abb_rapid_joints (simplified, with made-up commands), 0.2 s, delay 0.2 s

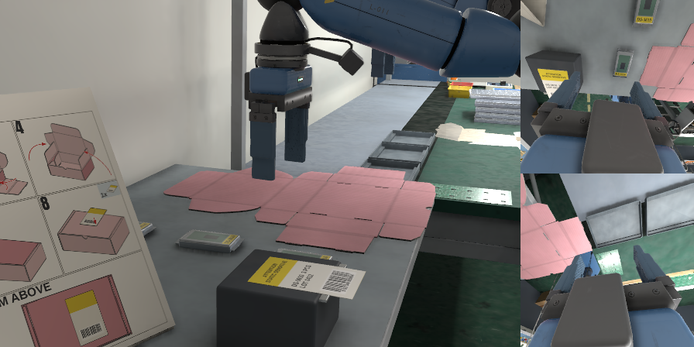R joints 23 28 82 1 -110 -24, 550 -417 222, 0 1 -100, 2 -100 -1, 92. L joints 18 12 97 1 -108 -18, 480 346 167, 0 -1 -100, 1 -100 1, 94. Torso joints 831. Base. Camera 158 1086 358, 41 -87 -25, -90 -43 2
T_ROB_R: MoveAbsJ [23.5,27.9,82.0,0.8,-110.3,-24.1], v10, fine, tool0;
T_ROB_R: g_MoveTo 91.6;
T_ROB_L: MoveAbsJ [18.4,11.6,96.6,0.7,-108.4,-17.5], v10, fine, tool0;
T_ROB_L: g_MoveTo 94.0;
Set_torso [830.6];
Set_base [0.0,0.0,0.0];

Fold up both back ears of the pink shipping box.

T_ROB_R: MoveAbsJ [14.9,28.5,76.6,2.6,-105.8,-17.5], v300, fine, tool0;
T_ROB_R: g_MoveTo 64.7;
T_ROB_L: MoveAbsJ [6.8,15.5,90.9,2.5,-106.4,-3.0], v300, fine, tool0;
T_ROB_L: g_MoveTo 64.4;
Set_base [0.2,-0.1,0.0];
